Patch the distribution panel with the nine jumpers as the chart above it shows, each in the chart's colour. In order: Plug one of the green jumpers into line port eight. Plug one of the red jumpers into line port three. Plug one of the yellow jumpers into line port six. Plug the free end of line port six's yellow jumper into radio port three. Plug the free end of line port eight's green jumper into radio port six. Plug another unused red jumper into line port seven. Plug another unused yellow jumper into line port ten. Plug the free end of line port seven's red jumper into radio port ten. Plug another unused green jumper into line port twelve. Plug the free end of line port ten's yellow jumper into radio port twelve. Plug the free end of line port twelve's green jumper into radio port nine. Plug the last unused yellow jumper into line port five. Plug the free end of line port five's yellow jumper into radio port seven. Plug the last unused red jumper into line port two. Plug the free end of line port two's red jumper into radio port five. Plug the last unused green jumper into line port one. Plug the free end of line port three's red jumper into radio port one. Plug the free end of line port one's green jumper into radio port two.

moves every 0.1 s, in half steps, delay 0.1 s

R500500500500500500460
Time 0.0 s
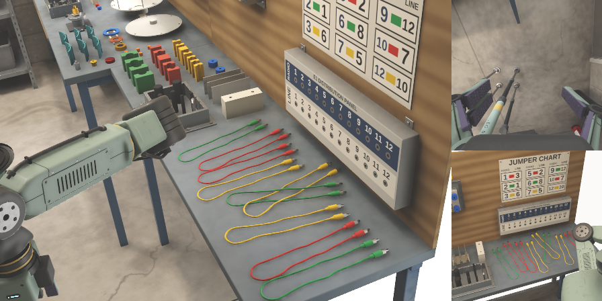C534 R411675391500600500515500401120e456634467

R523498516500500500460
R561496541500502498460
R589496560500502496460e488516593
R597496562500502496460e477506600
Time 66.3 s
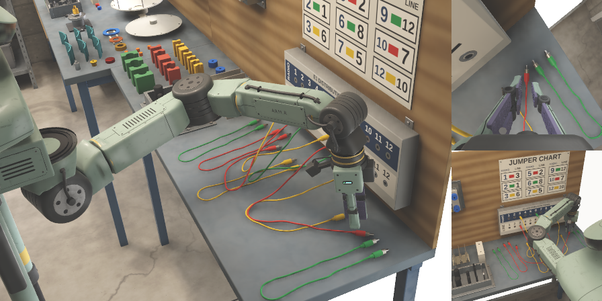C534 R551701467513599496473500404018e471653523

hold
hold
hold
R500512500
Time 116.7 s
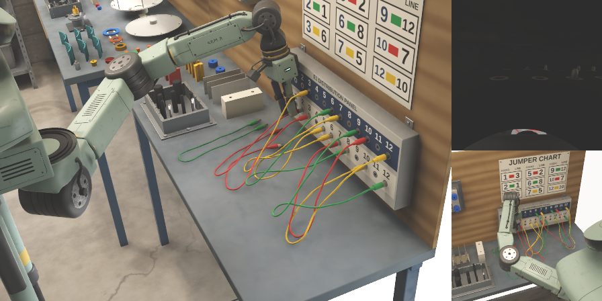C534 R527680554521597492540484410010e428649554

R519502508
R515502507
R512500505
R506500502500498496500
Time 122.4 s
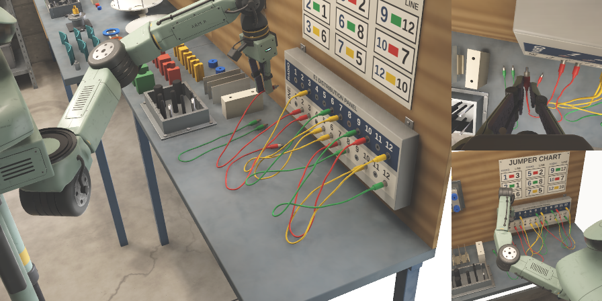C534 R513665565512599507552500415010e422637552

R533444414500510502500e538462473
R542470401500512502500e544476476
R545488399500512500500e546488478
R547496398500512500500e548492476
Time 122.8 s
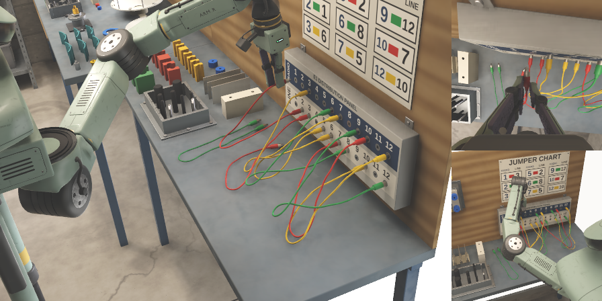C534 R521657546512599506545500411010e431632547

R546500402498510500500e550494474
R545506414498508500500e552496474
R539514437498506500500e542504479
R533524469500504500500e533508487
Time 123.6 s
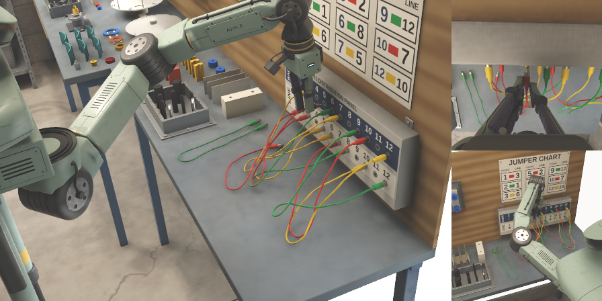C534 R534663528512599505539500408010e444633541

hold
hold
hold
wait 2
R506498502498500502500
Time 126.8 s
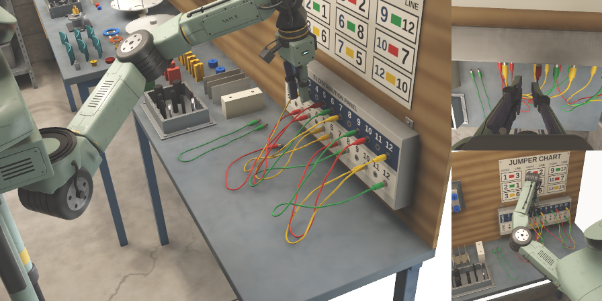C534 R528657537511599505542500409018e438631543

R434504593500490500500e431508534
R434502593500490500500e433508529
R434500593500490500500e438508525
R436510591500490498500e440512523
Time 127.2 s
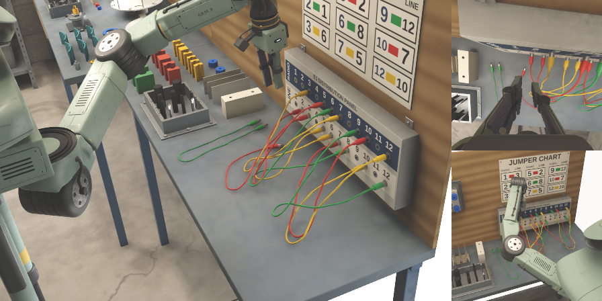C534 R514657556511599506548500412018e424633550

R438524591502488498500e440518523
R447548582502490500500e446528522
R462570565e456538522
R478592548e466550521
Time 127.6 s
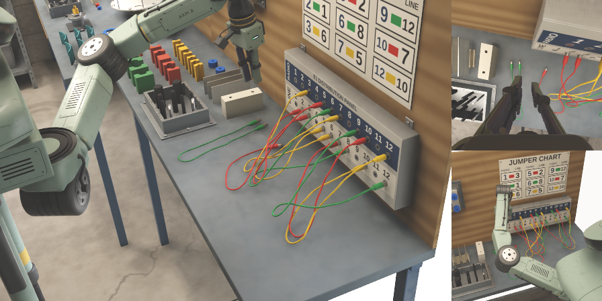C534 R503666573512599507554500416018e413638554

R494602528e476552518
R503610514e487558517
R507612507e489554513
R508602503
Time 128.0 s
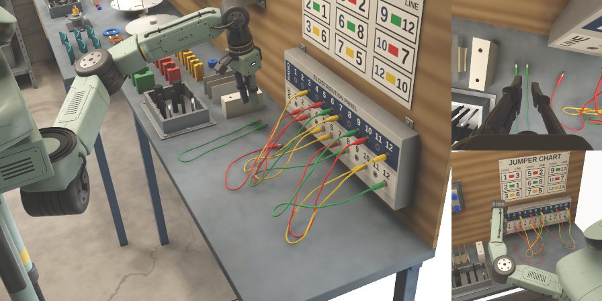C534 R503689577511599507553500416018e410650558

R508584503
R506560501
R504528500
hold
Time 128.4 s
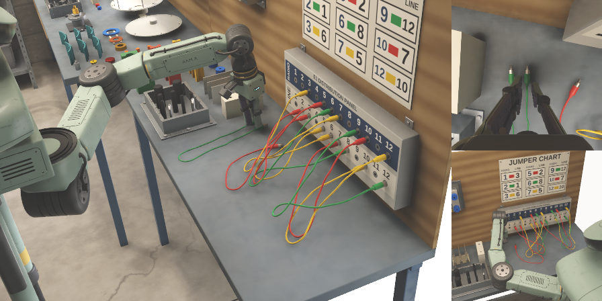C534 R504702578511599507553500416018e409657559

hold
hold
R500512500
R502522502
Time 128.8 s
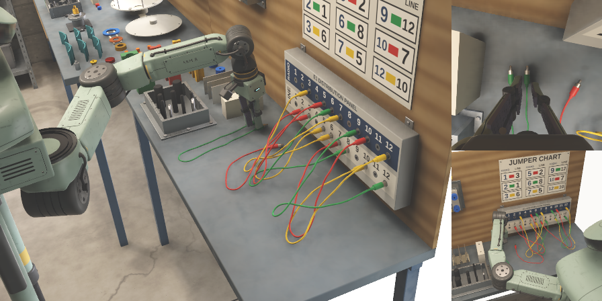C534 R504703578511599507553500415018e409657559

R502524502
R500518500
hold
hold
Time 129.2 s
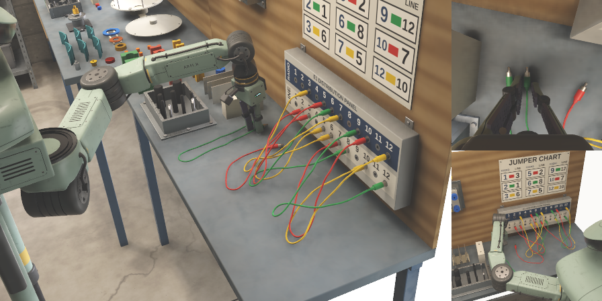C534 R505705578512599508553500415018e409659559

hold
R500504500500500500482
hold
hold
hold
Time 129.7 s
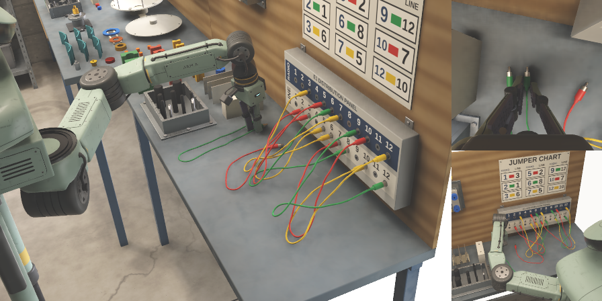C534 R504705578511599508553500415011e409659559

hold
hold
hold
hold
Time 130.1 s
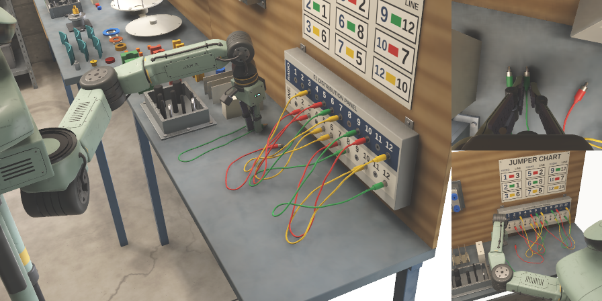C534 R504705578512599508553500415010e409659559

hold
hold
R500472500e500480498
R500438496e502460494
R503412486
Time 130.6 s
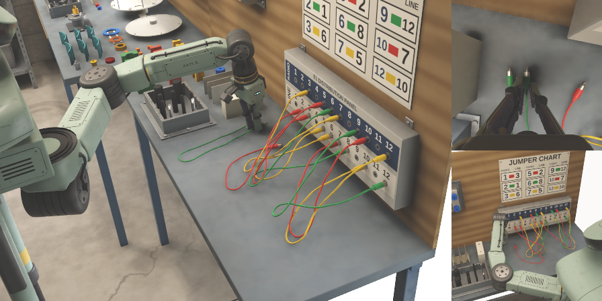C534 R505700578512599508553500415010e409655559

R510412473500502500500
R528424456500510500500
R541440439498518502500e543464486
R552460430498522502500
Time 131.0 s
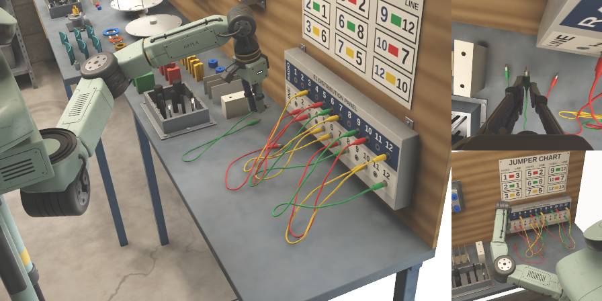C534 R509684569512599506548500412010e415647556

R556472432500520502500
R550486460500512500500
R539494487
R524498502
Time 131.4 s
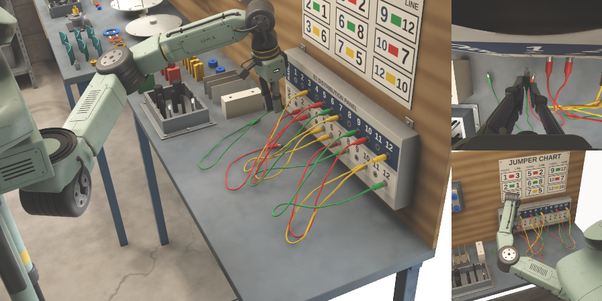C534 R519680560512599505539500408010e426645553

hold
hold
hold
hold
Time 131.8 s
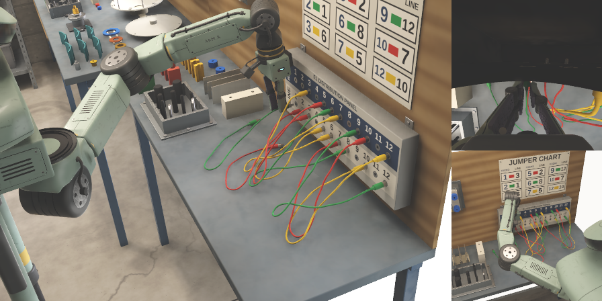C534 R521680560512599505539500408010e427645553

R504500500
R510500503
R512500505
R514502505502500498500
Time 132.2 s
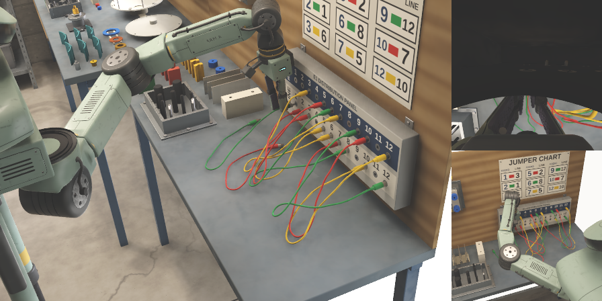C534 R522680561512599505539500408010e428645553

R514502505502500494500
R517502507505500488500
R519502508505500488500
R519502508e498496500
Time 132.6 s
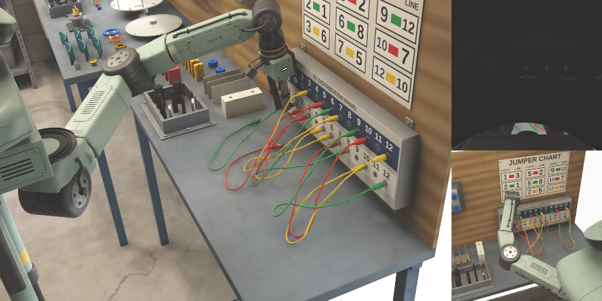C534 R524680562515599507539500408010e428646553

R519502508
R514502505502500494500
R508500503502500494500
R504500502500500496500
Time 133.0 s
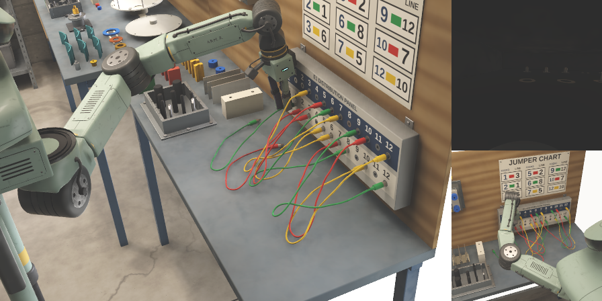C534 R524680562516598507539500408010e428645553

R500498500500500500500
R496498498
R496498498500500500500
hold
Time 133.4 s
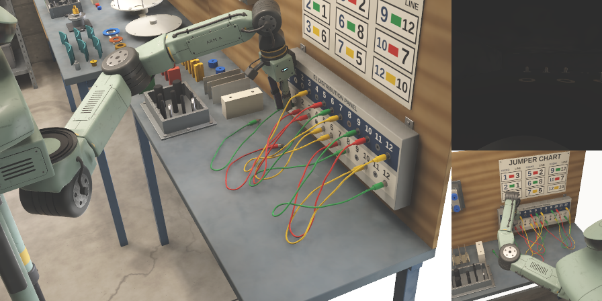C534 R524680562516598507539500408010e427645553

hold
R496498498500500500510
R496498498500500500507
hold
hold
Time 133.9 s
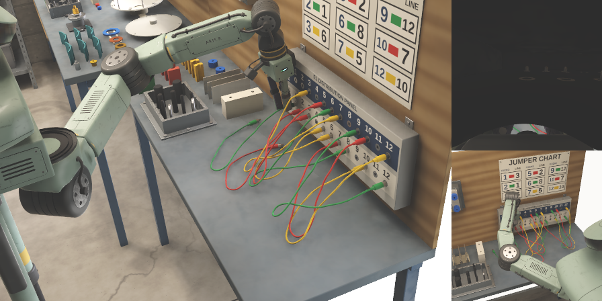C534 R524680561517598507539500408018e427645553

R491490493498502502482
R471472482498508502500
R457470466500518502500
R454490456500528504500e463494509
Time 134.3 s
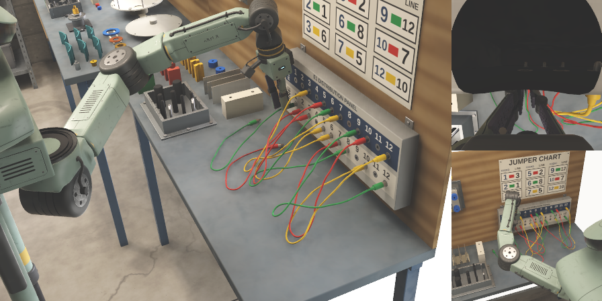C534 R520676559516599506536500407003e423644554

R460526454498530506500
R469560461498524506500
R482584476498514504518
R494590496e489544511
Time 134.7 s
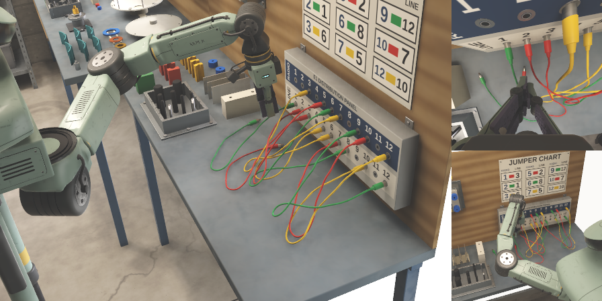C534 R512683551514599503518500402000e417650557

R501586510e487540509
R498570522500500500500
R496548522
R497524514
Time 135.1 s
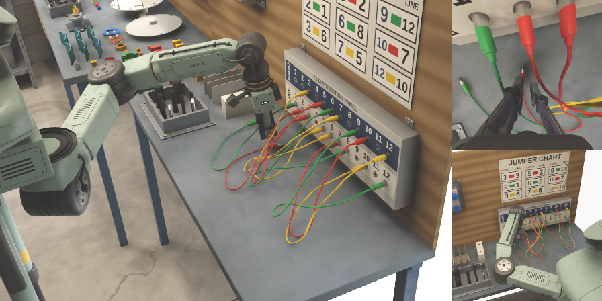C534 R512700553513599502517500401018e415657558

hold
hold
hold
R502512500
R504522500
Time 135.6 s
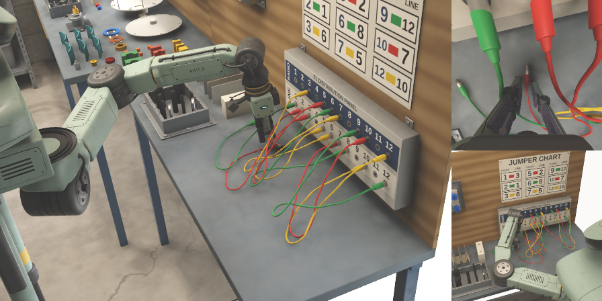C534 R512702554514599502517500401018e415658558

R502524500
R500516500
R500510500
hold
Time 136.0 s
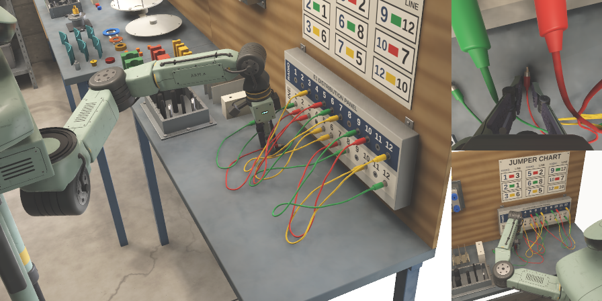C534 R512705554514599502517500401018e415660559

hold
R500504500500500500482
hold
hold
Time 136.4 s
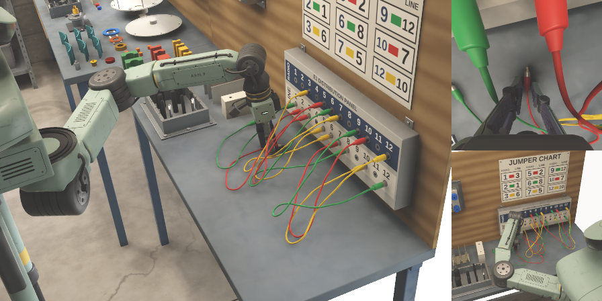C534 R512705554513599503517501401011e415660559

hold
hold
hold
hold
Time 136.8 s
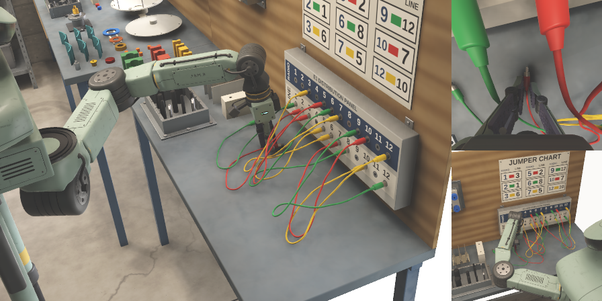C534 R512705554514599503517501401011e415660559

hold
R504480494498492500500
R505456488498482500500e510468495
R507438483500472500500
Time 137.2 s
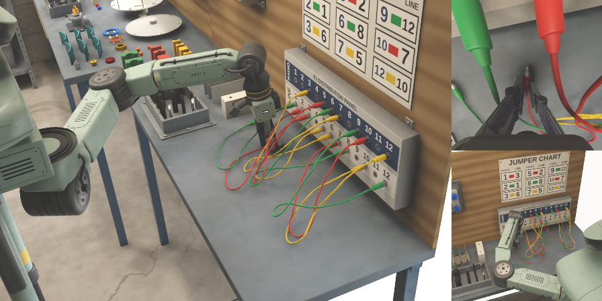C534 R513700553513599503525500403010e416657558

R504434480500468500500
R495418484500476500500
R485402489e497446490
R484388497e499438486
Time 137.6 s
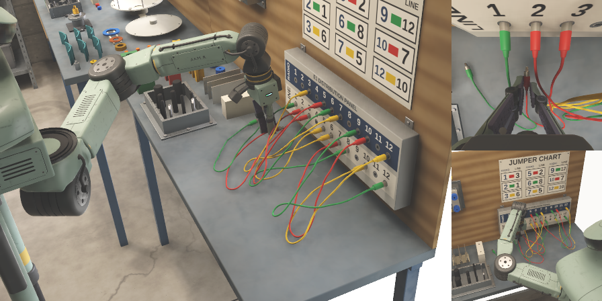C534 R511682550513599505538500407010e417648556

R493390509e509442483
R517408534500498502500e534454479
R540426554e556464475
R550454550e560478475
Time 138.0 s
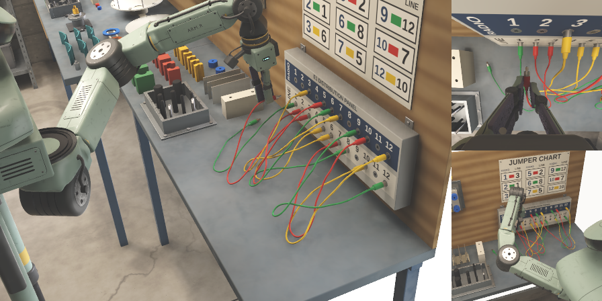C534 R514665556512599505539500408010e423638552

R545480534e550486478
R527498516
R509502507
R502500502500500500500
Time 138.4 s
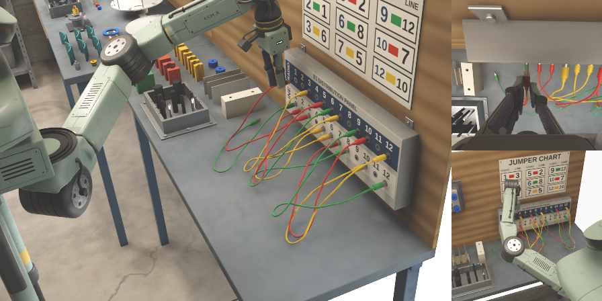C534 R520662560512599505539500408010e430636549

hold
hold
R506502502
R512502505
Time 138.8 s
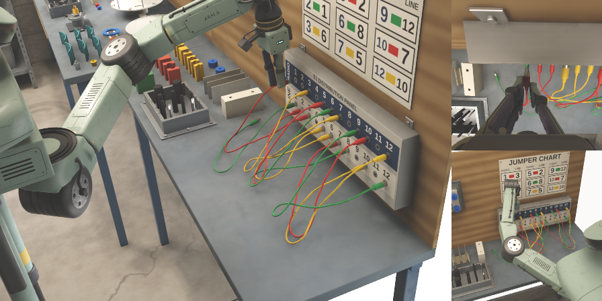C534 R521662560512599505539500408010e430636549

R516502505
R514502505500500498500
R516502505502500496500
R519502508
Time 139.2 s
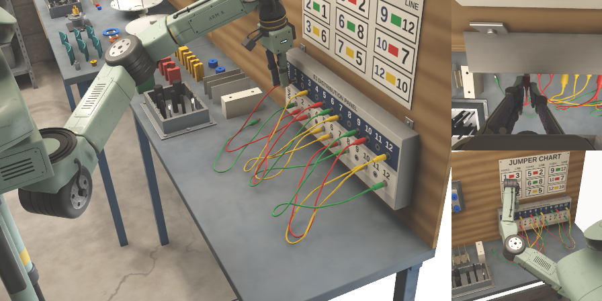C534 R523662561512599505539500408010e433636548

R521502508502500496500
R521504510503500492500
R519504508
hold
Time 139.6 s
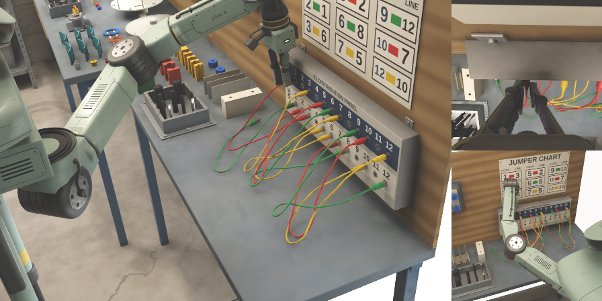C534 R524662562512599505539500408010e434637547

R510502503502500496500
R504502500502500498500
R502502500
R498500498500500500500
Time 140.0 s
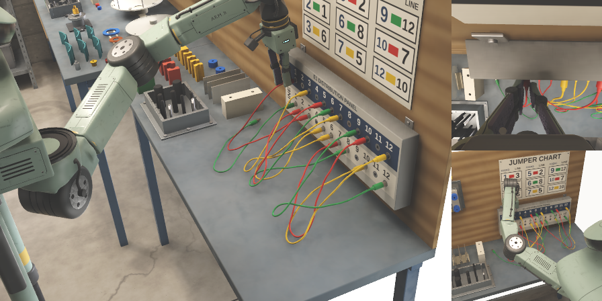C534 R524662562512599506539500408010e434636548

hold
hold
R498500498498500500510
R498500498498500500507
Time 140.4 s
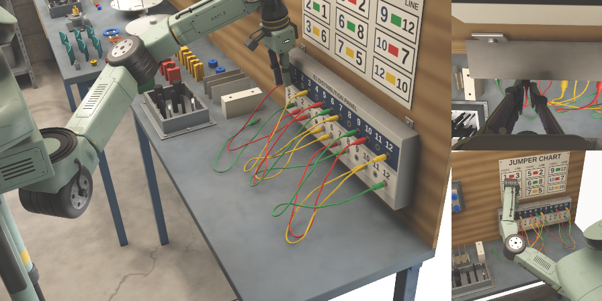C534 R524662562512599505539500408012e434636548

hold
hold
R496498502
R477480508500496500500
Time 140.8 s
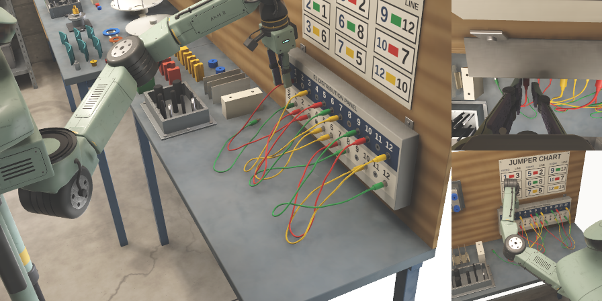C534 R524662561512599505539500408018e434637548

R454466518500492500500e461478507
R434472541500484500500e443482513
R422492564500476500500e434496521
R421518576500472500500e430512524
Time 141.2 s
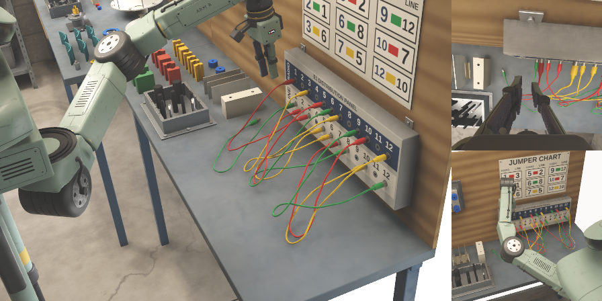C534 R512658569512599507549500413018e423634551

R428538572500470500500e434520523
R443562557500478500500e444534523
R460582547500488500500e452544522
R481598531e466548519
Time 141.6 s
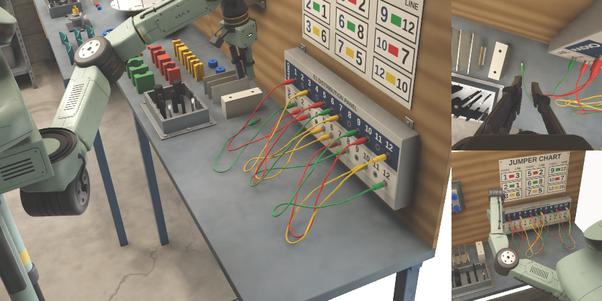C534 R499672583511599508562499422018e411640555

R496606518
R505606506
R508604505
R508592503e495540508
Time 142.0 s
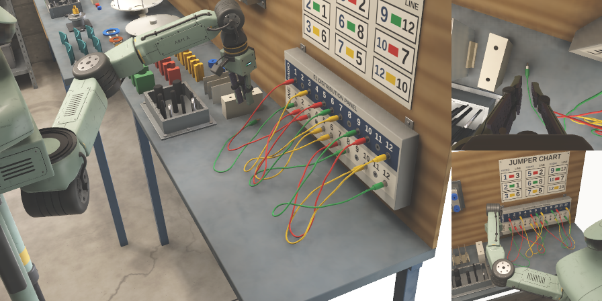C534 R500691585511599508562500422018e407652559

R508572503e498528504
R504540500e498516502
Re502510502
R500500500
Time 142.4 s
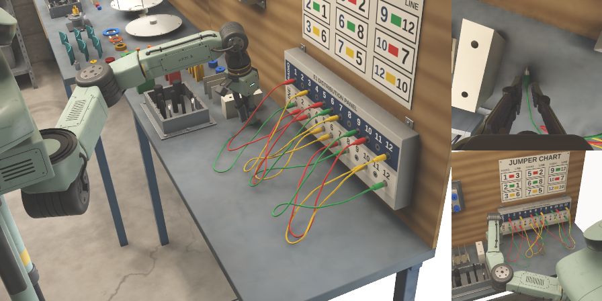C534 R501701585511599508562500421018e407656559

hold
R500502500
R500512500
R500520500
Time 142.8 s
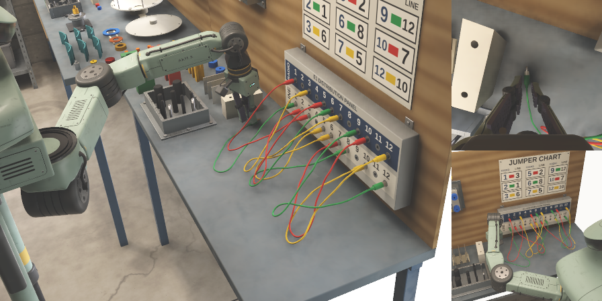C534 R501702585511599508562500421018e407657559

R500522500
R500518500
hold
hold
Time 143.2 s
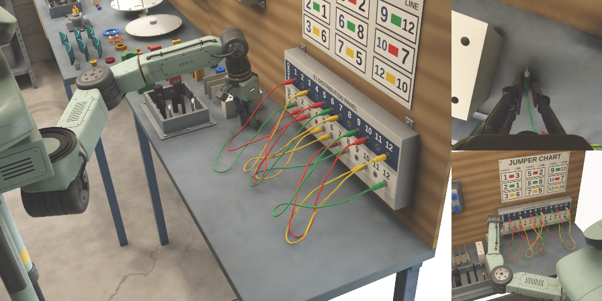C534 R501705585511599509562500422017e407659559

hold
R500506500500500500482
hold
hold
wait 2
